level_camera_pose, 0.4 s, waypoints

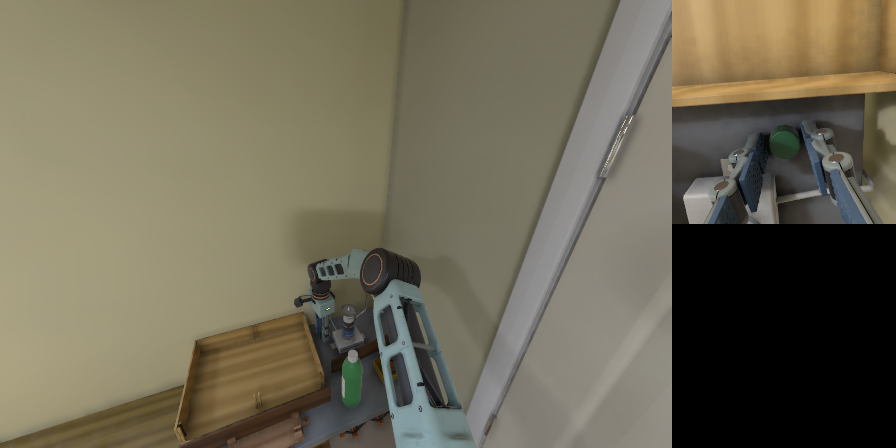R -53 713 637, 0 100 0, -53 0 85, 35. Base. Camera 740, 0 38 92, 100 0 0
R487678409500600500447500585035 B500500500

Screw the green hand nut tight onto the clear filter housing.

R487678409500600500447500585018
